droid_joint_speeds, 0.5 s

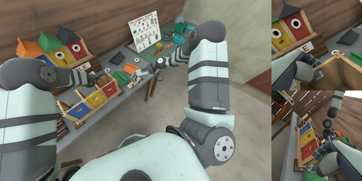R joints 126 22 -12 98 -60 -24 -76, 480 -169 963, 8 33 -94, 19 92 34, 24, tips 13 21 104, 18 58 106, 3 58 105, -10 58 102. L joints 120 -9 11 89 11 21 41, 644 77 920, 28 -36 -89, -91 -40 -12, 14, tips 13 -31 104, 18 -58 106, 2 -57 105, -9 -32 50. Torso joints 747. Base. Camera 117 -25 1467, 49 -19 -85, -35 -94 0

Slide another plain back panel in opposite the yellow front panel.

[0.00, 0.00, 0.00, 0.00, 0.00, 0.00, 0.00, 0.70, 0.000, 0.000, 0.000, 0.000, 0.000, 0.000, 0.000, 0.000, 0.000, 0.000, 0.000, 0.000, 0.11, 0.02, 0.02, 0.07, 0.00, -0.04, 0.00, 0.65, 0.000, 0.008, 0.000, 0.003, 0.003, -0.002, 0.006, 0.002, 0.000, 0.000, -0.003, 0.007, 0.000, 0.000, 0.000, 0.000]
